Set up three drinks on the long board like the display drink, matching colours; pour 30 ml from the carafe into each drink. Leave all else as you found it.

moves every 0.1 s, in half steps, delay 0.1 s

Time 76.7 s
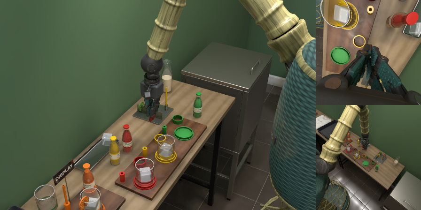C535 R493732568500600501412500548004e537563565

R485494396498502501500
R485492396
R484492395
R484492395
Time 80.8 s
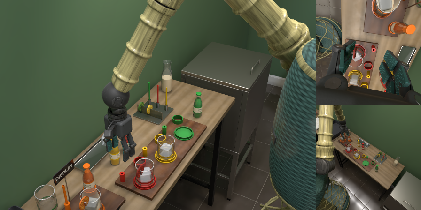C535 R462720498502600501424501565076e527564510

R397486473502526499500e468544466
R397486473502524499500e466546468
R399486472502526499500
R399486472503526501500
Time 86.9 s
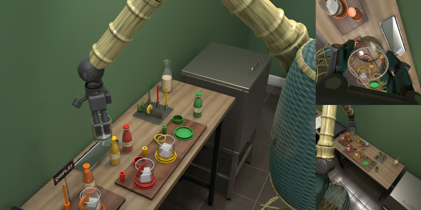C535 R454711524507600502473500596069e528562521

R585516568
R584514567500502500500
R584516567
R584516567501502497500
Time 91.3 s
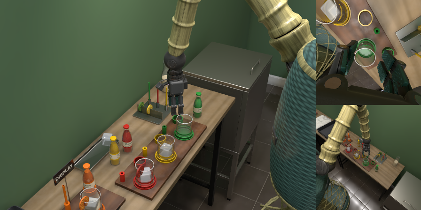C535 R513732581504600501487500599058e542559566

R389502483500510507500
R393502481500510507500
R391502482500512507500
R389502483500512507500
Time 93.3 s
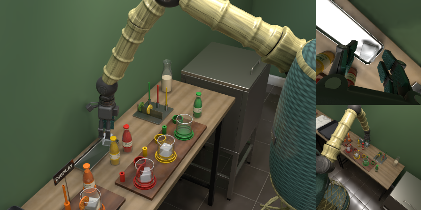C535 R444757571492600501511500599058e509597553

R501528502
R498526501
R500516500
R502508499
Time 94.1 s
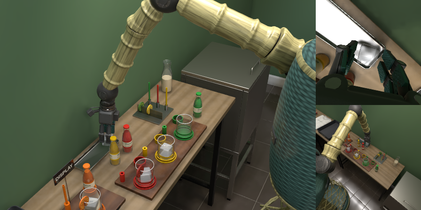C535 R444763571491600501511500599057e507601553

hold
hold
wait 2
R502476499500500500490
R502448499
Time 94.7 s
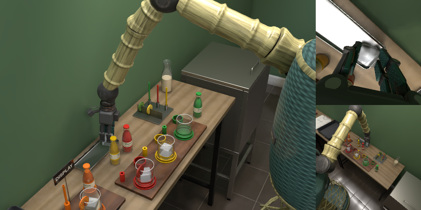C535 R444763571491600501511500599041e507600553

R504420499
R512406499
R530404501
R552416506499500498500
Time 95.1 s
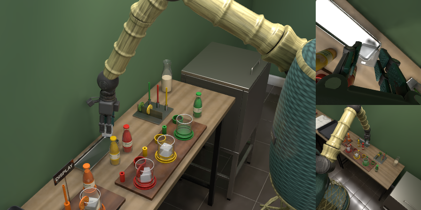C535 R446745571491600502511499599041e515584552

R576438512
R592458515499502498500
R602474515
R604482514499502498500
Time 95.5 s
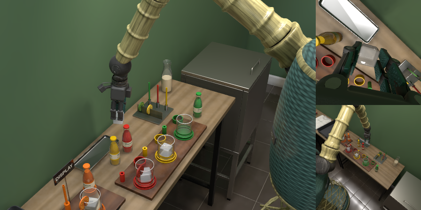C535 R463733574491600501512500599041e527570556

R604486514
R604486514502502499500
R605486516502504499500
R604486514
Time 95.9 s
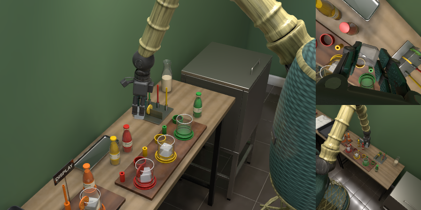C535 R486730578491600501513500599041e538561561

R604486514499502498500
R605486516
R605486516
R602490515502502499500
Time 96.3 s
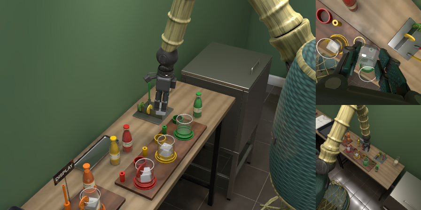C535 R509727581491600501514500599041e550554569

R594508514502504499500
R580528511
R551542507
R519544504
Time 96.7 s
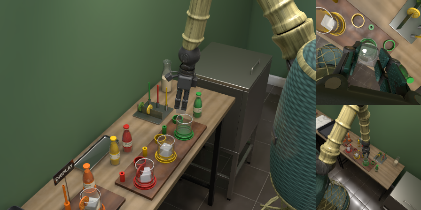C535 R528730584491600501516500599041e553555576

R504528499
R501508497
hold
hold
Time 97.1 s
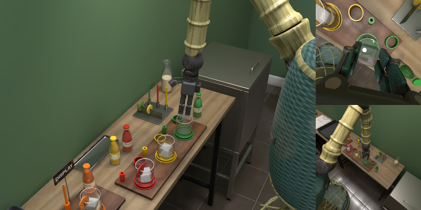C535 R529735584491600502516500599041e550558577

R500510500
R499522498
R499530498
R502532499
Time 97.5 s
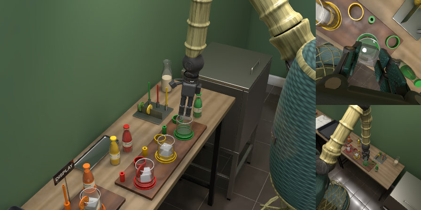C535 R529738584491600502516500599041e547562579

R502528499
R500524500
hold
R501502497
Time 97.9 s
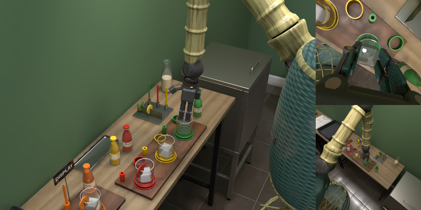C535 R529744584491600502516500599041e543567581

hold
R502500499
R500500500
hold
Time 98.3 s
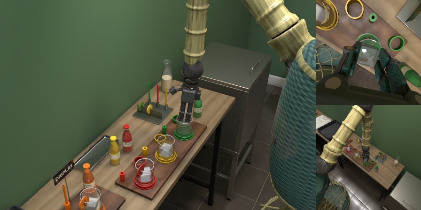C535 R529744584491600502516500599041e543567581

hold
R499498498
hold
hold
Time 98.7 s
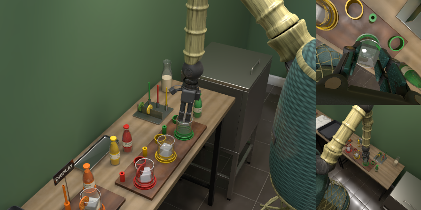C535 R529744584491600502516500599041e543567581

R500500500
hold
R500500500500500500513
hold
hold
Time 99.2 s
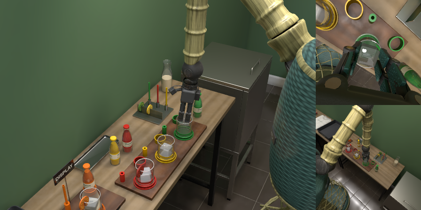C535 R529744584491600502516500599053e543567582

hold
R498486501500500500470
R494466506
R485462513500492500500
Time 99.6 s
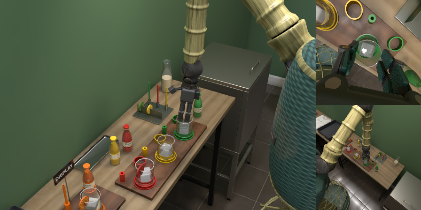C535 R528741585491600501516500599036e545564581

R477474520501476497500
R468490531502466496500
R461502536501464497500
R458506538501464497500
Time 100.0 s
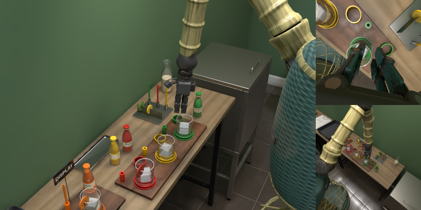C535 R522738591493600500494500600024e548563582

R459506540502464499500
R461506539503464498500
R460506537503464498500
R458506538502464499500
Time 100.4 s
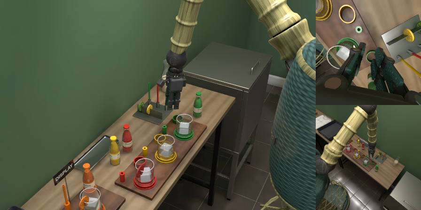C535 R513739599495600500467499594024e549567589

R458506538502464499500
R459506540502464499500
R458504538501464497500
R458504538501464497500
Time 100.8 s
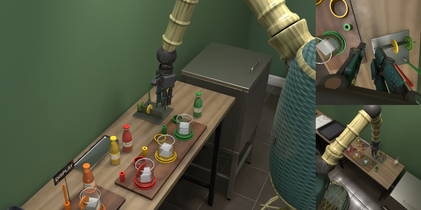C535 R503741608497600499442499582024e551572597

R459506540502464499500e502528528
R461506539503464498500e498528526
R460506537503464498500e502532532
R462512533502466499500e502534532
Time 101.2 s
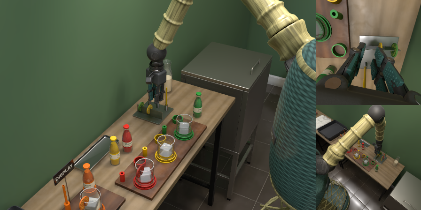C535 R494742617499600499422500563024e551579604

R470522530502468499500e496540529
R477532523502476499500
R485540513
R493534504
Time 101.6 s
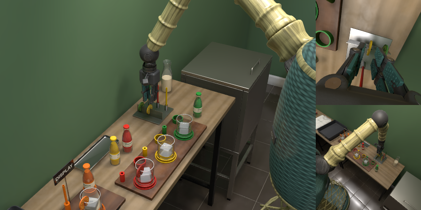C535 R489749622501600500413501549024e549588610

R497514499
hold
hold
hold
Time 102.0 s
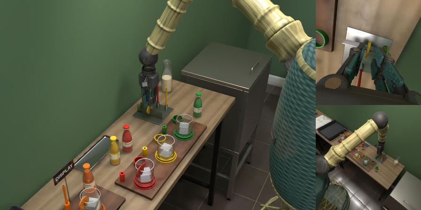C535 R489751622500600500413500549024e548590610

hold
R501500497
hold
hold
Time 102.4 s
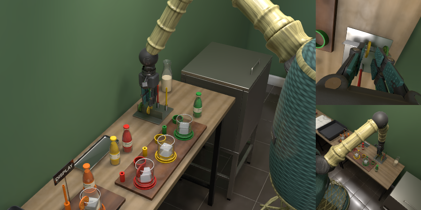C535 R489751622500600500413500549024e548590610

hold
R501510497500498500500
R502522496
R502528496
R501524497
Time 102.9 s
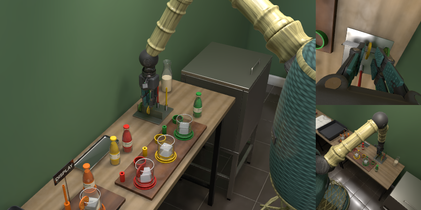C535 R489754622500600500412500548024e546592610

R502516499
R500506500
hold
hold
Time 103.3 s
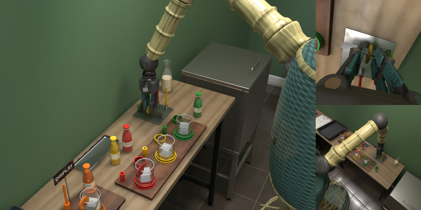C535 R489758622500600500412500548024e545594610

R502500499500500500476
hold
hold
hold
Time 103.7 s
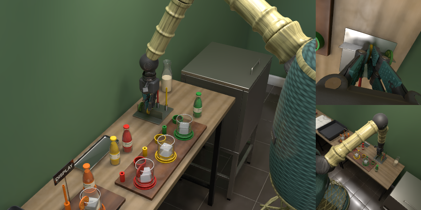C535 R489758622500600500412500548004e545594610

hold
hold
R499474498
R499446498
R502418492
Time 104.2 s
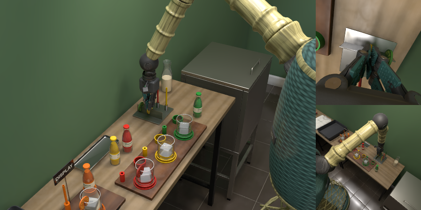C535 R489754622500600500412500548004e548590610

R505404479
R507406457
R512422432
R515450408
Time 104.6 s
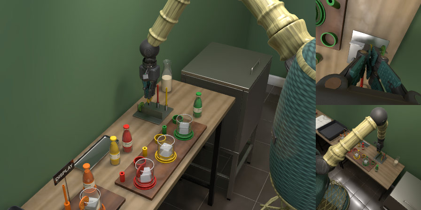C535 R490735615500600500412500548004e554574603

R519476396
R519490388
R520494390
R521496389498500501500
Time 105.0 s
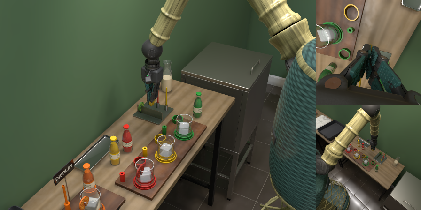C535 R494730593500600501412500548004e549565587

R519496388
R519496388
R520496390
R519496388
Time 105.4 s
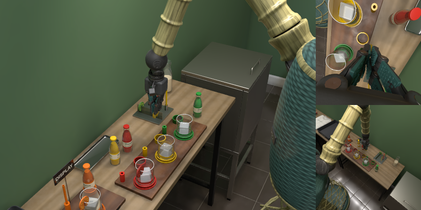C535 R499729569499600501412499548004e542559568

R520496390
R520502394
R518510401
R511526434
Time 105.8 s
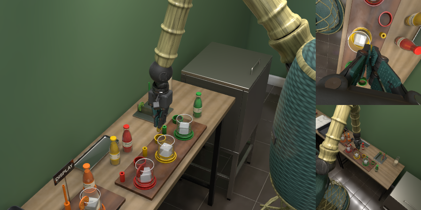C535 R503729546500600501412499548004e537557548

R504536471
R502528492497502499500
hold
hold
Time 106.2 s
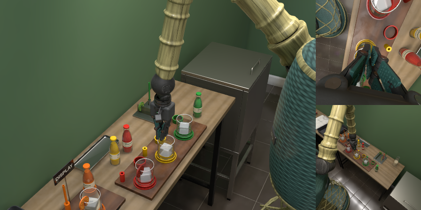C535 R504735540500600500413500549004e532560544

hold
R499510496
R498524497
R497530499
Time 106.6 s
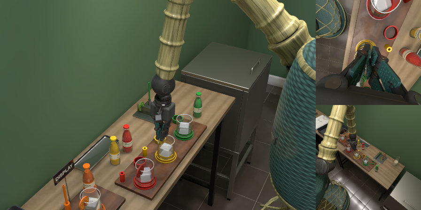C535 R504737539500600500413500549004e530562543

R500532500
R502530499
R502524499
R500512500
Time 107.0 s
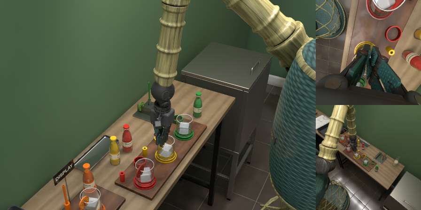C535 R504743539500600500413500549004e525568542

R500504500
hold
hold
R499500498500500500512
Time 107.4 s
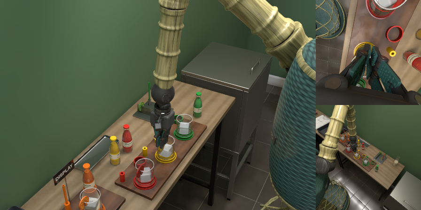C535 R504744539500600500413500549004e524568542

hold
R502498499
hold
R500496500
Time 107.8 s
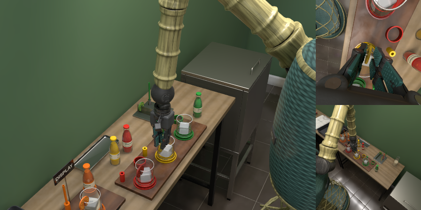C535 R504744539500600500413500549018e524568542

R498476501
R497454507500500500506
R491452537
R481464571
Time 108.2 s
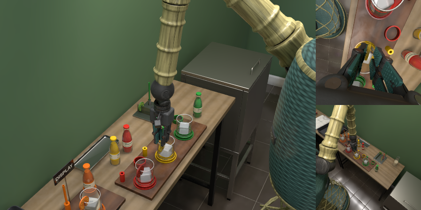C535 R504738541500600500413500549024e531562547

R473486596
R470504605
R470510605
R470508602
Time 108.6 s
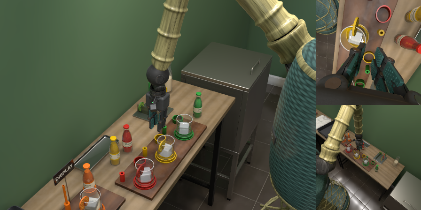C535 R498736561500600499413500549024e537565568

R470508602
R470510605503500501500
R470510605
R470510605
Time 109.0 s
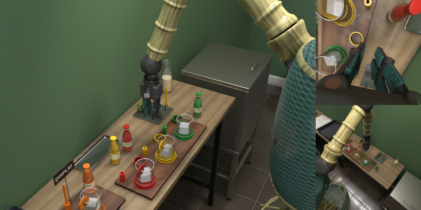C535 R491738584500600499413500549024e542572586

R470508602
R471508604
R471508604
R470512602
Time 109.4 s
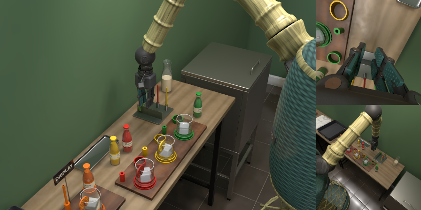C535 R484740607500600499413500549024e547581602

R472524594
R476538579
R486546551
R493544522
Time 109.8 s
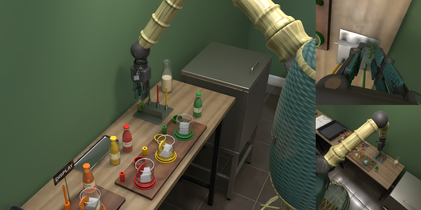C535 R479746626500600499413501549024e548593612

R497526502
hold
hold
hold
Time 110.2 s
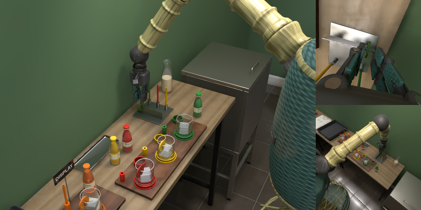C535 R478751628500600500413500549024e546595612

R503510498
R502522496500498500500
R501528497
R501524497
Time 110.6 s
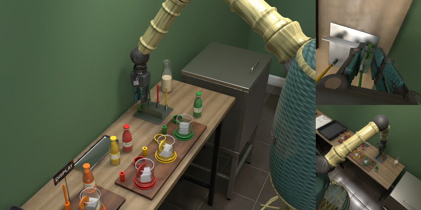C535 R478754627500600500412500548024e545598612

R502516499
R502508499
hold
R499498498
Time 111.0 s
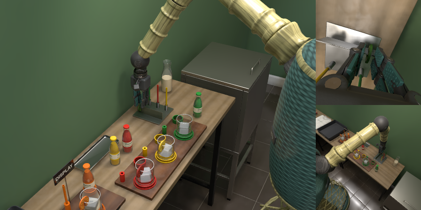C535 R479758627500600500412500548024e544600613

R499498498500500500476
hold
hold
hold
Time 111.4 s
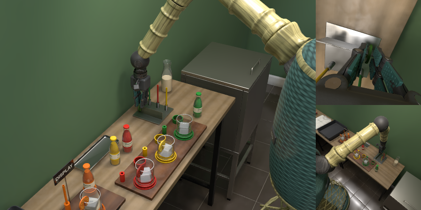C535 R478758627500600500412500548004e544600613

hold
hold
R501474497
R501448497
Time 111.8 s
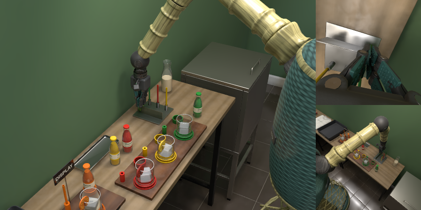C535 R478756627500600500412500548004e545599612

R506420494
R513406487
R526410468
R545428448
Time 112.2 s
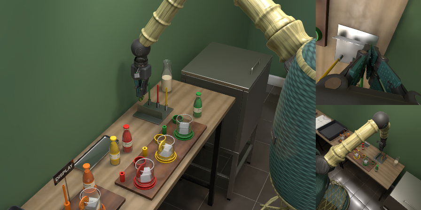C535 R481738624499600500412499548003e553584610

R559454431
R568476422
R572488417
R572492417
